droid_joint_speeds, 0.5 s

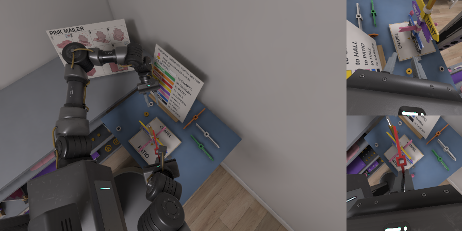R joints 128 9 -85 118 -54 18 -44, 356 93 309, 8 49 -87, 99 -15 0, 5. L joints 126 73 -128 100 -66 51 -151, 428 408 156, -7 -70 -71, -99 10 1, 39. Torso joints 600. Base. Camera 361 0 961, 16 35 -92, 92 -39 2

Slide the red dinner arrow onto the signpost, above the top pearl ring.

[0.06, -0.29, -0.01, -0.60, 0.13, 0.50, -0.74, 1.00, -0.01, 0.00, 0.00, 0.00, 0.01, 0.00, 0.00, 0.65, 0.002, 0.000, 0.000, 0.000]
